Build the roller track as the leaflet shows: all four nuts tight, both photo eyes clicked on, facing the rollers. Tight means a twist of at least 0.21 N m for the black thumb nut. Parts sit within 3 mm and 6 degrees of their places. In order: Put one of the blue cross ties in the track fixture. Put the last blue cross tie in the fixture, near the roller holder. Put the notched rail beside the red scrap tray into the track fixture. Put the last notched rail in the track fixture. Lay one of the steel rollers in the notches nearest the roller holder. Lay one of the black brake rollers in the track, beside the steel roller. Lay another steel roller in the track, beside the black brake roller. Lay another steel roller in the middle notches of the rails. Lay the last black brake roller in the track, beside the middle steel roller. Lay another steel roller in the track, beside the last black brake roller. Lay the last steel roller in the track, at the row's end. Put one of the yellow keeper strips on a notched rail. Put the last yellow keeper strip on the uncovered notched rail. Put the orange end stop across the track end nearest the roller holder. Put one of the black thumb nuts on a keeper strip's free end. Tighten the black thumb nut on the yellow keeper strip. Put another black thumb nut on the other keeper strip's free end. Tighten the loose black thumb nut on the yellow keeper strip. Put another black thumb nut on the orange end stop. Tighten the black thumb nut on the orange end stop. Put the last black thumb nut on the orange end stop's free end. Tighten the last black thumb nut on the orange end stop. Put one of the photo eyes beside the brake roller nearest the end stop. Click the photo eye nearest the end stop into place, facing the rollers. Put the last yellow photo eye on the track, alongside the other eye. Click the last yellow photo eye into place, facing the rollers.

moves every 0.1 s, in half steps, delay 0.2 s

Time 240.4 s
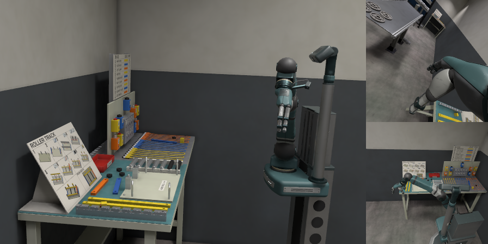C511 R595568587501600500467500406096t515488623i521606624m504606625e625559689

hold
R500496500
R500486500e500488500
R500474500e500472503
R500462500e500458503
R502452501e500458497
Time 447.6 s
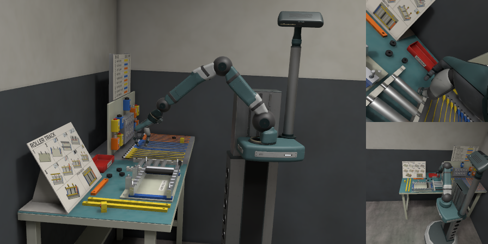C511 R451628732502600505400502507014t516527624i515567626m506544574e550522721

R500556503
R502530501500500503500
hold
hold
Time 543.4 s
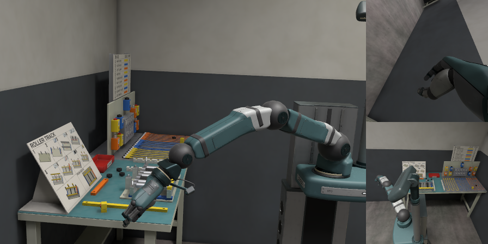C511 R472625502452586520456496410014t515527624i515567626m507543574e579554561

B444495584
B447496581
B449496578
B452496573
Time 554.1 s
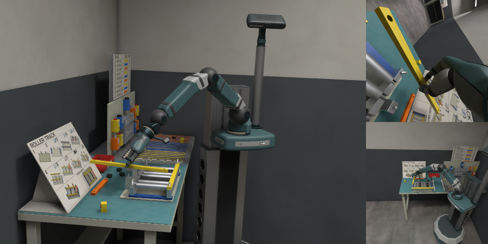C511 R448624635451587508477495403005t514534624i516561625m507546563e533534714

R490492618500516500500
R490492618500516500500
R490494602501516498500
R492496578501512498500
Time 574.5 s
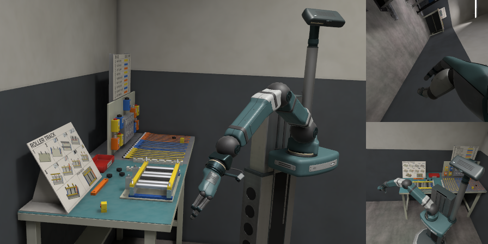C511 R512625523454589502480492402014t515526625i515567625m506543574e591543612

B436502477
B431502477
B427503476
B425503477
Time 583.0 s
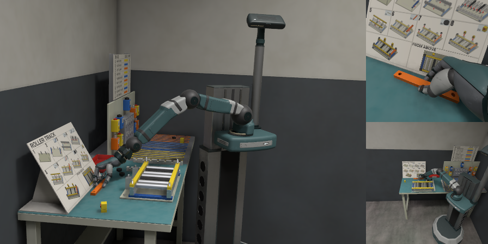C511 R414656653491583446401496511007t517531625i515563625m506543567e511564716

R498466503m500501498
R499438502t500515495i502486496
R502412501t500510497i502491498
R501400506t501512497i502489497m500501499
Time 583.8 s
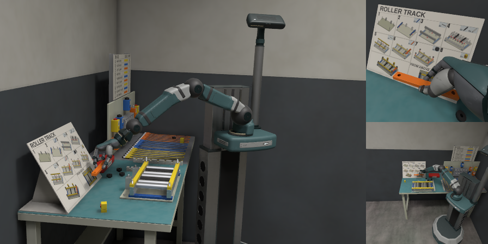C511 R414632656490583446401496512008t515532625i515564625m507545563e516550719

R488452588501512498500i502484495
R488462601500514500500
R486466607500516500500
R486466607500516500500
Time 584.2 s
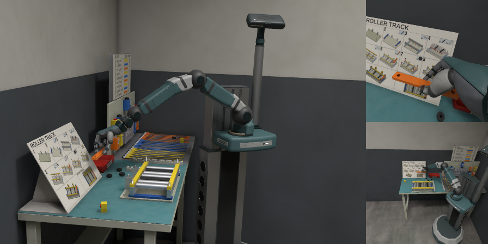C511 R412620670486584447402496519008t515532624i516564625m507545563e519540726

R486466607500516500500
R486468607500516500500
R486468607501516498500
R486472594501514498500
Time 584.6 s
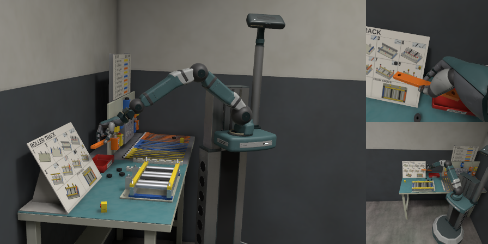C511 R409614692480583448405496530008t515532624i515564625m507545563e522532735

R491478569500510500500
R495488542500506500500
hold
R499498507
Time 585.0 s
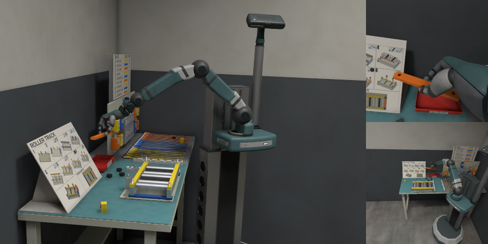C511 R406609708476583450408496539008t515532624i515564625m507545563e523528742

hold
hold
hold
B502500500
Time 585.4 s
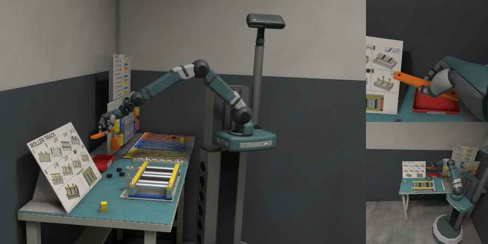C511 R406608710475584451408496539008t515532624i515564625m507545563e524528743

B508500499
B517500497
B527500495
Rt503516495 B536500494
B544500492
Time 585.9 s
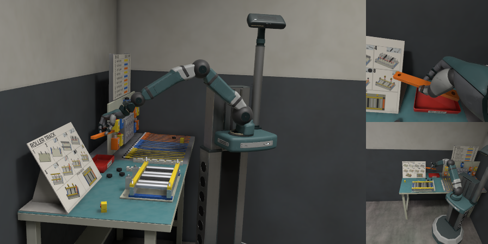C511 R407608708475584451408496540008t515532624i515564625m507545563e525528741

B551499490
B558499489
B563499490
B568499491
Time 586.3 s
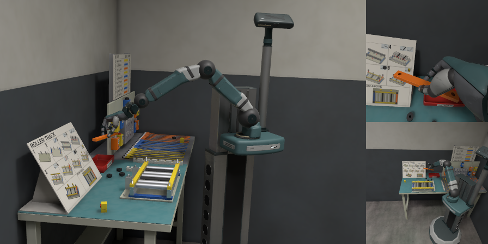C511 R413608696474584451409496541008t516532625i515563625m507545563e531528726

B572499489
B574499489
B575499488
B575499488
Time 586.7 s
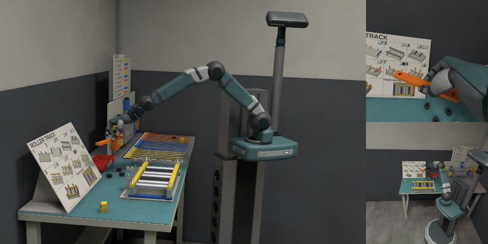C511 R422608676473584452410496544008t516532625i515563625m507545563e541528703

B572499488
B570499489
R499500502500500500500 B567499489
B562499491
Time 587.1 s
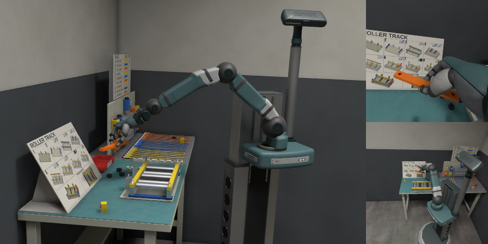C511 R431608654471584453412496547008t516532625i515563625m507545563e551528677

B555500492
R500498503 B548500493
B540500493
B532500494
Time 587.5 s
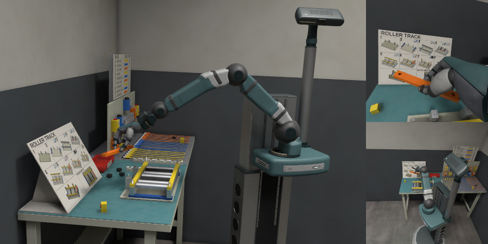C511 R438608634470584454413496550008t516532625i515563625m507545563e559528654

B523500496
B513500497
B506500497
B505500494
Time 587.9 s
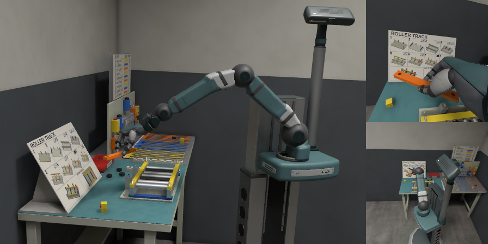C511 R442608624469584455414496551008t516532625i515563625m507545563e563528642

B510500485
B517500475
R501498498 B525499466
B531499457
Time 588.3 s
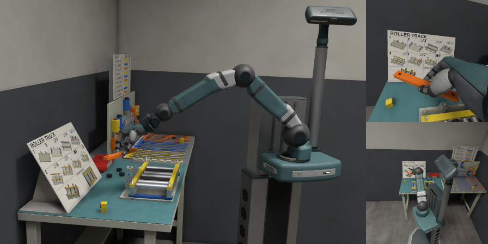C511 R442608625468584455415496553008t516532625i515563625m507545563e563528640

B537498449
R500500500 B542498442
B547497436
R500500500 B551497430
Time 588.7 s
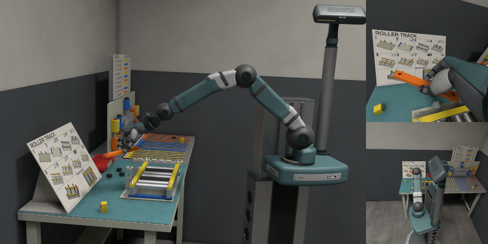C511 R442608634463584459422496562008t516532625i515563625m507545563e564528635

B556496424
B559496420
R500498500 B561495416
B562495415
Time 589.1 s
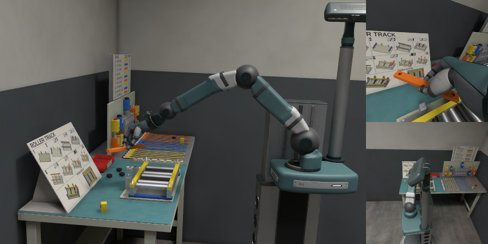C511 R445608650456584467436496576008t516532625i515563625m507545563e565528626

B563495413
B563495415
R502500501 B563494413
B562495416
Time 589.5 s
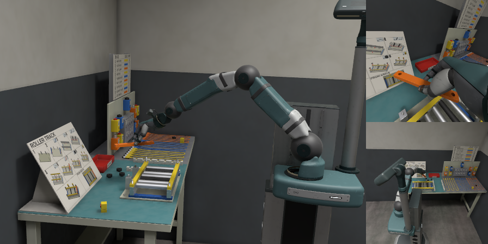C511 R452608667449584479456496590008t516532625i515563625m507545563e563528616

B560495420
B557496424
B553496427
B549496434
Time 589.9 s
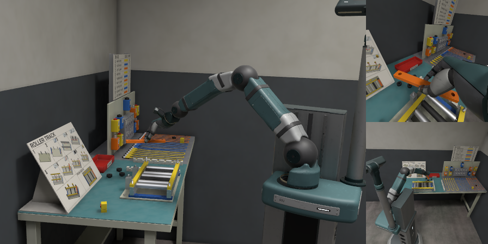C511 R464608682446584492479496598008t516532625i515563625m507545563e559528605

B544497440
R500500500 B539497448
R500500500t501515495i503483494 B533498455
R500500500 B527498464
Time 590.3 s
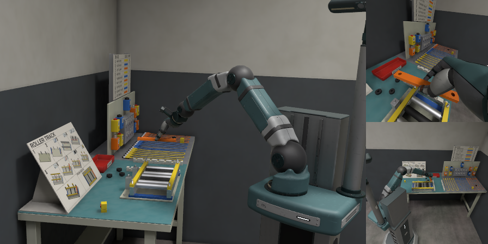C511 R475608692445584503499496600008t516532625i515563625m507545563e554528598

B521498473
R500498500 B514499481
R500498500 B507499491
R498498499
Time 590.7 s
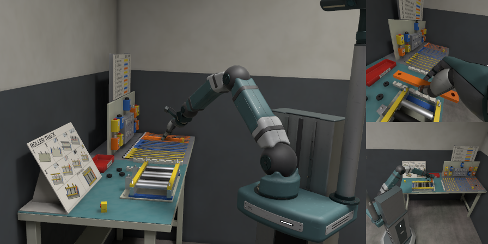C511 R483608697446584509510496599008t516532625i515563625m507545563e550528595

hold
hold
R500502500 B500500500
R498518506
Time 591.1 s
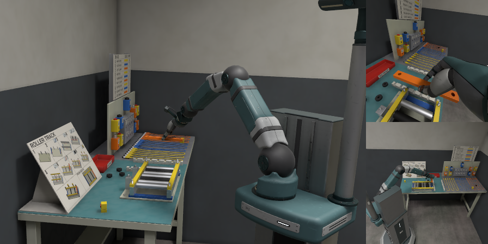C511 R483608697446584509511496599008t516531625i515563625m507545563e549528594

R496538512497502500500
R491568521496504502500
R488588524495504503500
R491584518496504502500
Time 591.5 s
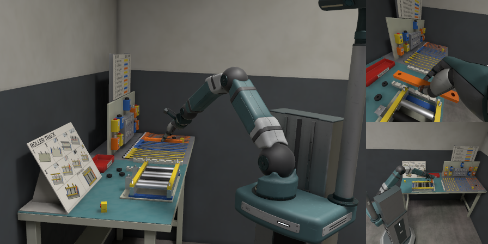C511 R482612698446584509511497599008t516531625i515563625m507545563e548530596

R497564507
R502532501
R503512500
hold
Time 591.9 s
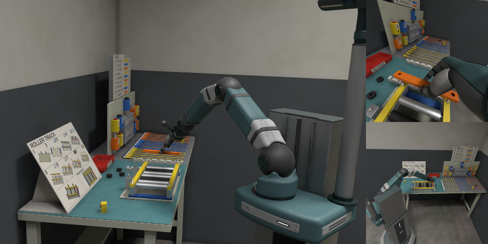C511 R480628701445583507513500599008t516531625i515563625m507545563e544540602

hold
hold
hold
R500502500501498498500
R502504501502496497500
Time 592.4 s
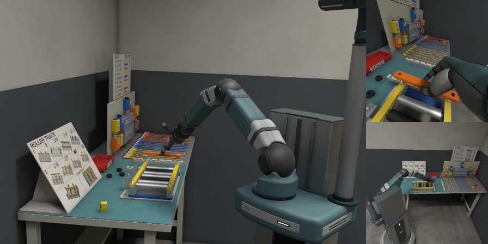C511 R480630701445583508513500599008t516531625i515563625m507545563e544541603

R502508501504496495500
R502506501502496497500
R502504501
hold
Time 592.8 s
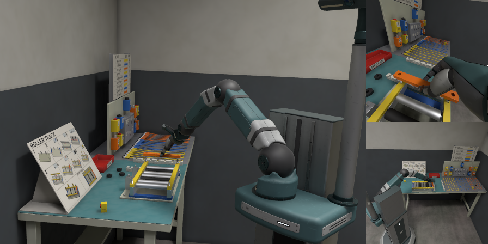C511 R481631701447584508511498599008t516531625i515563625m507545563e544541603

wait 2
R500504500501498498500
R500508500
R501512498
R501510498
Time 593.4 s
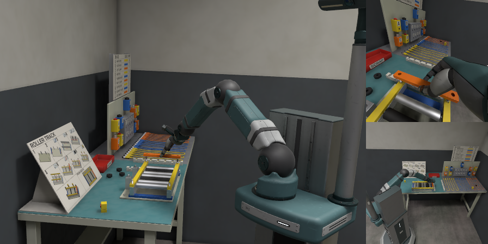C511 R481631702447585508510497599008t516531625i515563625m507545563e544542604

R501508498
R500506500
hold
hold
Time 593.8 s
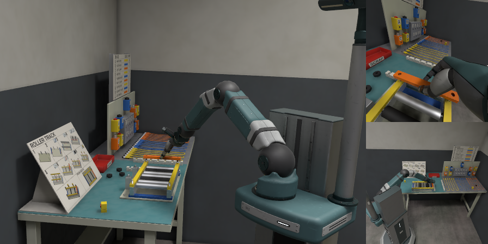C511 R481634702448585508510497599008t516531625i515563625m507545563e543543604

hold
R500510500
R500524500
R498524499
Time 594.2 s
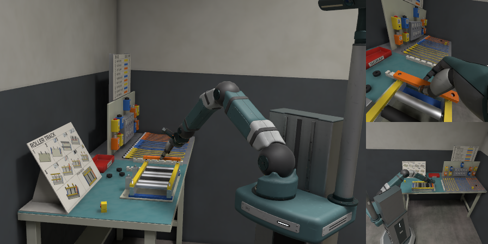C511 R481634702448585508510497599008t516531625i515563625m507545563e543543604

R498516499
hold
hold
hold
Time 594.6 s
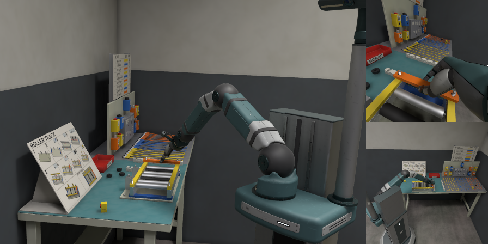C511 R480639702448585508510497599008t516531625i515563625m507545563e543545605

R501500498t501508498i501492498
Rt501500500i500499500
Rt500498500i500502500
Rt500496500i500504500
R500500500t500496500i500504500
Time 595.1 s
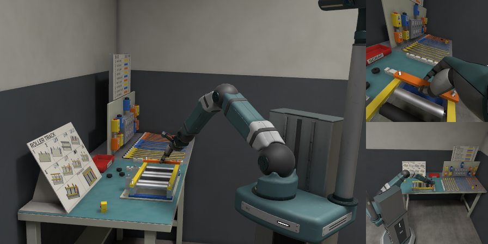C511 R481639701447585508510497599009t516531625i515564625m507545563e543546606

hold
Rt500497500i500501500m500499505
Rt499499500m500498507
Rm500498507
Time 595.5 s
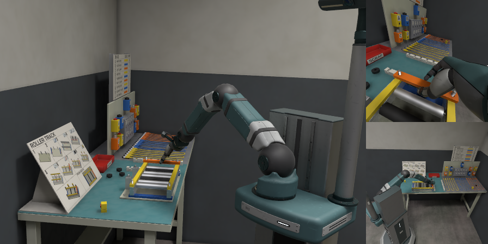C511 R481639702447585508510497599015t516526625i515568625m507545563e543546606

Rm500500506
R500496500m500500505
R500490500m500500502
R500478500m500500502
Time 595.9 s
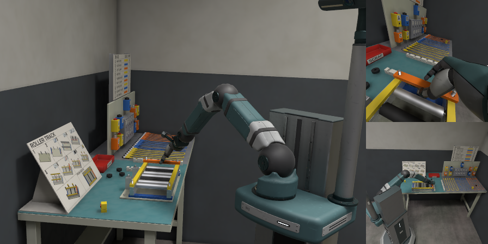C511 R481639702447585508510497599016t515525625i515568625m507543571e543546606

R500466500
R500452500
R500436500
R500426500
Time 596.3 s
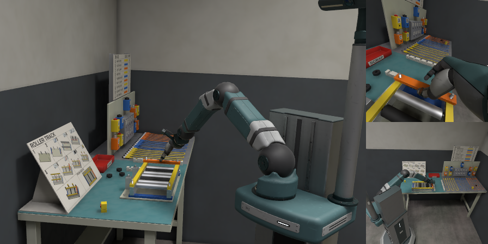C511 R480635702447585508510497599016t515525625i515568625m507543574e543543605

R500428500
R500448500
R500474500
hold
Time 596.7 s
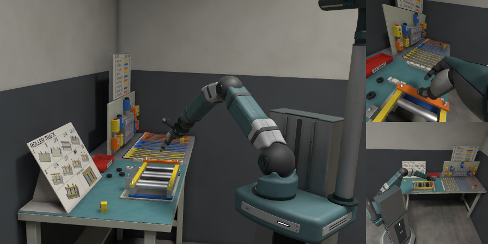C511 R481621702447585508510497599016t515525625i515568625m507543574e545537601

hold
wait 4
Rt500496500i500506501m499500504
Rt499485502i500516502m499504521
Rt500472500i503528500m498525542
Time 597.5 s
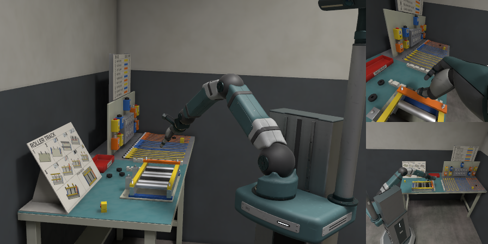C511 R481618702448585508510497599016t515525625i515568625m507543574e546536600

Rt500469498i506529498m499549545
Rt500477497i508519498m500557527
Ri506510498m502536507
Rm502519499
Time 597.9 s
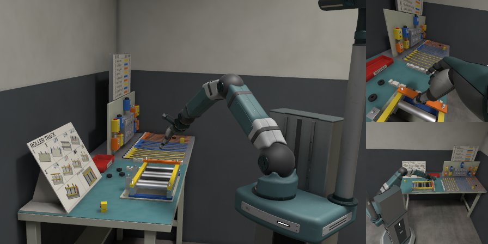C511 R481618702448585508510497599067t515500626i518596626m504566618e546536600

hold
hold
Rm500501500 B499500501
B496500507
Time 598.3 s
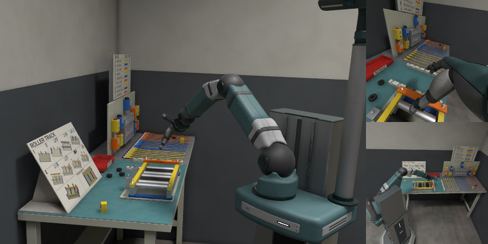C511 R481618702448585508510497599096t515488623i524605624m506606625e546536600

B489500516
B482500527
R500500500 B474499537
B468499547
